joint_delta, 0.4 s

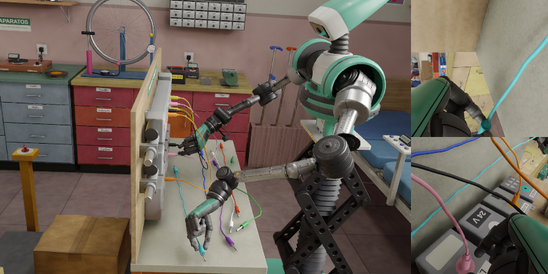R joints 39 36 -63 98 20 -33 -53, 564 -56 943, 89 -12 -44, -1 96 -29, 11, tips 15 28 124, 15 66 125, 7 43 74, -10 41 66, -22 39 59. L joints 37 55 -64 84 4 -70 46, 494 472 865, -13 68 -73, -98 -19 0, 3, tips 15 -34 124, 16 -60 126, 7 -44 65, -10 -43 58, -22 -42 52. Torso joints 376. Base. Camera 561 1454 1590, -6 -93 -36, -100 4 6

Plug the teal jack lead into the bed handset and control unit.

R437619532656479476541499t500500500i500500500m500500500r500499500l500500500 L464588528490538570506497t501492498i501508498m500500501r500500500l500500500 B500500500
